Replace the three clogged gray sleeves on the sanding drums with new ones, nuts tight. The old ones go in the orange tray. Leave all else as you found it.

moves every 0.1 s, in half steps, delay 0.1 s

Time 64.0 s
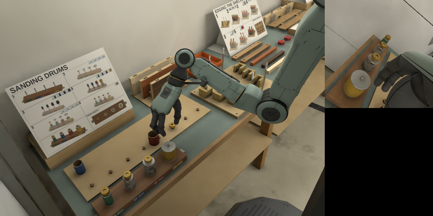C539 R489673438499600499425499434059t520517649i531595650m508595650r487548578e579647424

R511538604503524499500r500500501
R508570578503518499500
R505576544503510499500
R501562515
R500536500
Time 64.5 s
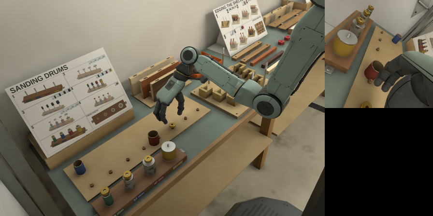C539 R492685462500600499414500449059t520517649i531595650m508595650r487548580e579647429

hold
R501502498
hold
R500502500t500502500i500498500m500498500
R497512501t500505500i500495500m500495500
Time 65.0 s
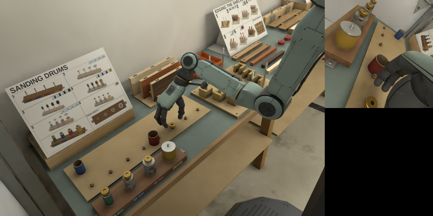C539 R492690462500600500414500449059t520517649i531595650m508595650r487548580e580647428

R497524501t500508500i500492500m500492500
R498528499t500510500i500490500m500490500
R500528500t499500500i500499500m500499500
R500516500t500505499i500497499m500497499r500500499
Rt499500500i500498500m500498500r500501500
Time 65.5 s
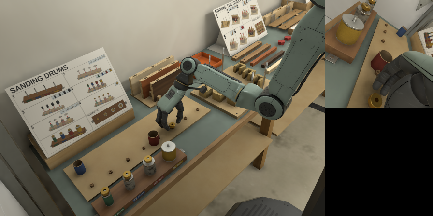C539 R492696462500600500414500449041t520526649i531586650m508586650r487548580e581647428

Rt500504500i500496500m500495500
Rt500503500i500496500r500500501
Ri500499500m500499500
Rt500501500i500499500m500499500
Rt500503500i500497500m500496500
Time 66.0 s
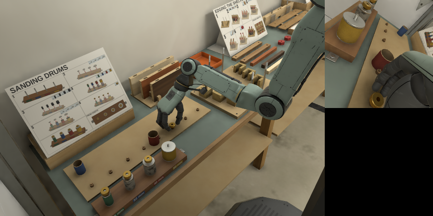C539 R492696462500600500414500449033t520530648i531582650m508582650r487548580e581647428

Rt500504500i500496500m500495500
Rt500504500i500496500m500495500
Rt500504500i500496500m500495500
R500500500500498500500t500504500i500496500m500495500
Rt500504500i500495500m501500500
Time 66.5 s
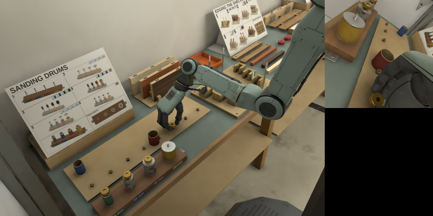C539 R492696462500600500414500449023t520534649i531577650m508576650r487548580e581647428

Rt500499500i500495500m500501500
Rt500504499i500499500m500497499r500500499
Rt501511497i499497498m499492497r500500497
Rt501512497i499497498m500494498r500500496
R500500500500498500500t501513497i499495498m500494498r500500496
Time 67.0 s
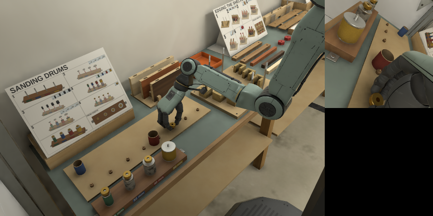C539 R492696462500600500414500448020t520535648i531574650m508574650r487548578e581647428

R500498500t501513497r500500496
R500484500500502500500r500500497
R500466500i499494498m500493497r500500497
R500440500500502500500r500501497
R499416496500500500500
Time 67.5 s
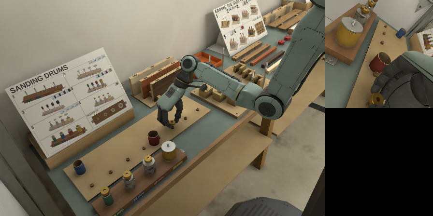C539 R492691462500600500414500449019t520536648i531574649m508574650r487549572e580647428

R497408476500490500500t501514496r500501497
R495418450500478500500t501516495i499493498m499492497r500501497
R492448422500466500500t501518495i499492498m499491497
R490476400499454497500r500502498
R489492391499450497500m500491496
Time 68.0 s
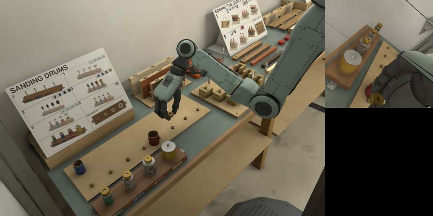C539 R490672449499600501426500433018t520537648i531574650m508574650r487550568e576646429

R487498389498450499500
R489502391498452499500
R490504400498456499500
R494518433498470499500
R497530470497486501500
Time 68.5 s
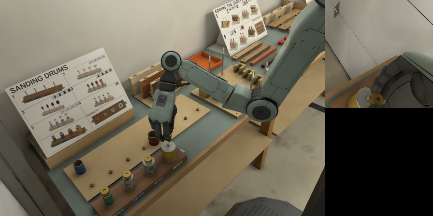C539 R487672421500600502461501408018t520537648i531574650m508574650r487552567e570645424

R499522489
R501508498498498499500
hold
hold
hold
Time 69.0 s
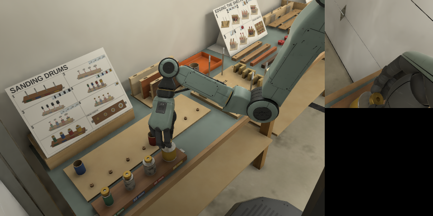C539 R487676419500600501465501406018t520537648i531574650m508574650r487552567e570646423

R498502499
hold
hold
hold
R500502500499508502500
R499504502499514502500
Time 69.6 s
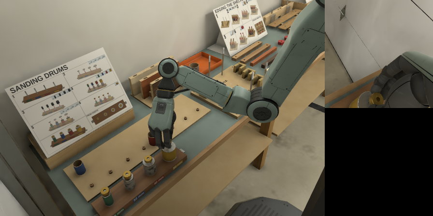C539 R487676419500600500465500406018t520537648i531574650m508574650r487552567e570645423

R501504503500516500500
R502502501500518500500
R500504500500518500500
R500502500500516500500
Rt502518494
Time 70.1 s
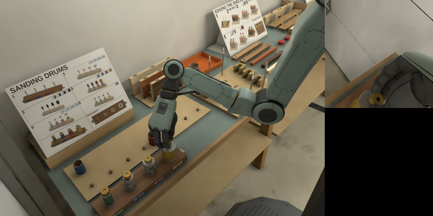C539 R487677419500600500451500413018t520537648i531574650m508574650r487552567e575647422

hold
hold
R500504500
R500508500
R500508500500502500500
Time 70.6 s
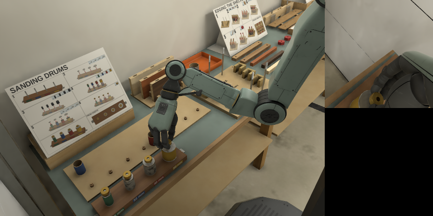C539 R487677419500600500448500415018t520537648i531574650m508574650r487552567e576647421

R500506500
R500502500500508500500
R500502500500522500500
R500502500500548500500
R500502500500572500500
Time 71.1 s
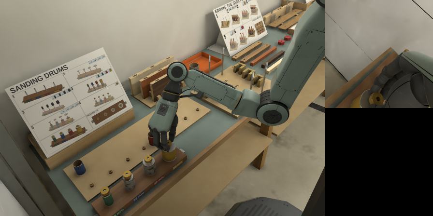C539 R487679419500600500441500420018t520537648i531574650m508574650r487552567e579648421

R500502500502578501500
R500502500502574501500
R500502500501570503500
R500502500499564502500
R500502500499540502500
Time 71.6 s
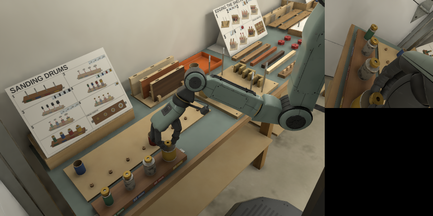C539 R487679419500600500403500475018t520537648i531574650m508574649r487552567e594649415

hold
R500502500502502501500
hold
hold
Rt502514496i499493498m499493497
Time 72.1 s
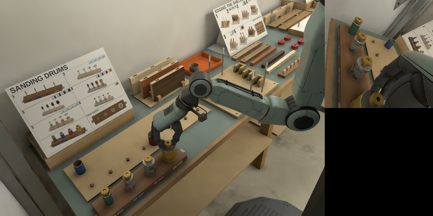C539 R487679419499600500400499492018t520537648i531574650m508574649r487552567e598649414

R497502501499502497500t501505499i499497499m500497499
R485502500500502487500t500499500i500501500m501500500
R475502494503500478500m500501500
R473502485501500484500t500501499i500502500m500502500
R476500476t501504499i500502500m500502500
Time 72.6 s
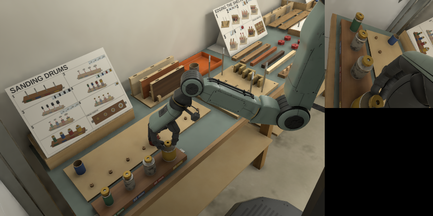C539 R485679418510600501401510493028t519528649i531575650m509574649r487552567e590649415

R474498477t502507499i500503500m500503500
R469498486t502510498i500503500m500503500
R466498502t500512498
R467500517t498512497
R478500529t495509498m500501500
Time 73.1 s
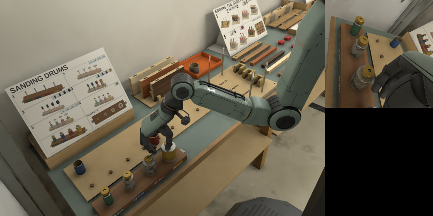C539 R478679414511599501401511493028t526531648i531578649m509578649r487552567e583648415

R493498534t492504499
R511500531500498500500t494499500
R522500524t496496501
R530502512t497493502
R532502498t499490502
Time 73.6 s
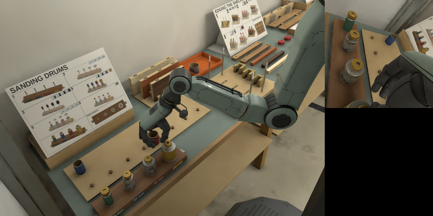C539 R479679422511599501401511493018t517542645i531579650m509579649r487552567e581648417

R530502484t502487503
R524502472t505487503
R509502465t509490503
R493500462t511497501
R478500472t510503500
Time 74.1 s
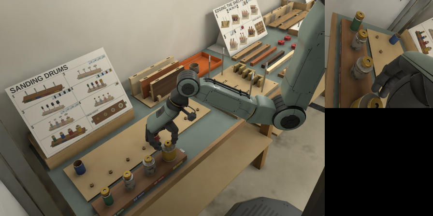C539 R484679418511599501401511492035t514524649i531579650m509579649r487552567e587649416

R468500488t507506499
R469498505t503507499
R474498515t499508499
R483498526t495507499
R494500532t493507499
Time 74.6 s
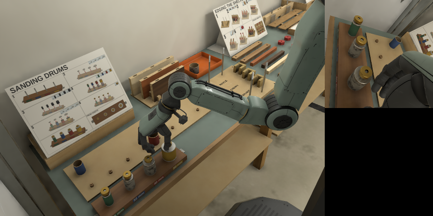C539 R477679416511599500401511493031t530529648i531579650m509579649r487552567e581648416

R506500533t490503500
R521500528t488498501
R532502517t489493501
R537504501t491489502
R535504484t497486503
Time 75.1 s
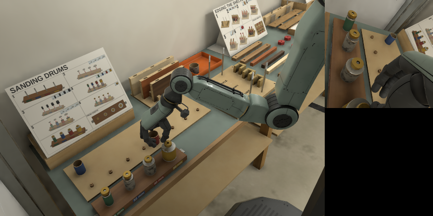C539 R480679422511599501401511493018t516542646i531579650m509579649r487552567e583648417

R524504472t502486503
R508502467t506491502
R492502466t509497501
R479500474t510503500
R471500485t509508500
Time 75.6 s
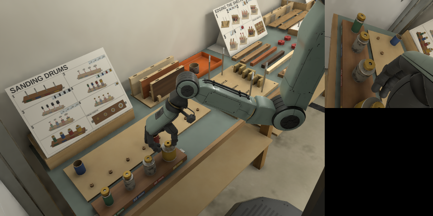C539 R483679415511599501401511492040t516520649i531579650m509579649r487552567e587649415

R468500502t505512499
R470498516t501514498
R481498527t497513498
R493500534t493510498
R508500534t490505499
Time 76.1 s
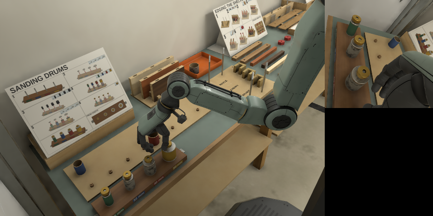C539 R476679417511599501401511493024t529535648i531579650m509579649r487552567e580648416

R523500526t490499500
R532502512t492494501
R534504498t495491502
R530504484t499488503
R525504474t503486503
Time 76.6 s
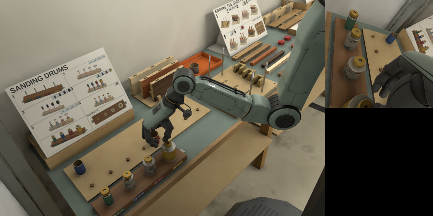C539 R482679422510599501401510493018t512542645i531579650m509579649r487552567e584649416

R511502466t509486503
R496500461t513492502
R481500469t514501501
R469500484t510507500
R467500504t505509499
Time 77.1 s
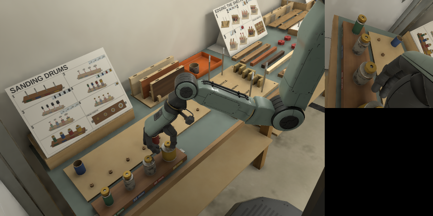C539 R481680414511599501401511492037t523522649i531579650m509579649r487552567e586649415

R474500517t501509499
R485500527t497508499
R496500532t494506499
R510500533t491502500
R523502526t490497500
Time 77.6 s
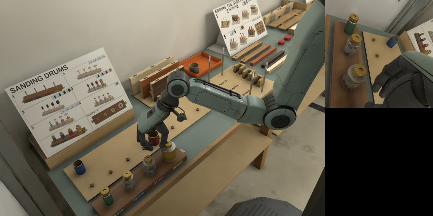C539 R476679419511599501401511493021t528538647i531579650m509579649r487552567e580648416

R533504515t490493501
R538504500t492488502
R537502484t497485503
R531504474t502485503
R519504479t507489502
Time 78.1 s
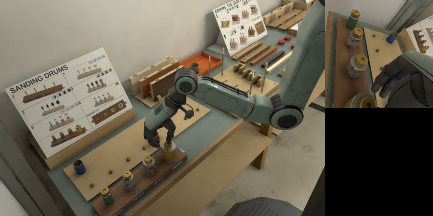C539 R483679421511599501401511493027t510532647i531579650m509579649r487552567e586649416

R506502487t509496501
Rt506501501
R499500502t503505500
Rt501506499
Rt500506499
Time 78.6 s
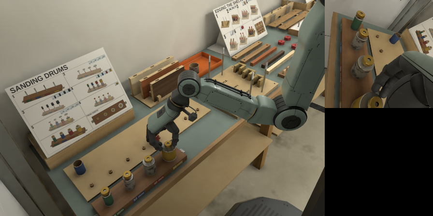C539 R485680418511599501401511492033t521527649i531579650m509579649r487552567e588649415

R496500492t499507499
R487500481t499507499
R476498476t500508499
R469498478t502510498
R461500490t501513498
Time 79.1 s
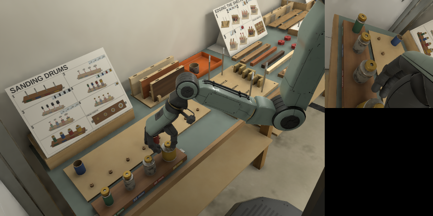C539 R483680415511599501401511492035t521525649i531579650m509579649r487552567e587649415

R456500505t498513498
R465500523
R484500537t498499500i500501500m500501500r500498504
R506498540t499495501i500502500r500498506
R523498533t500494501r500499506
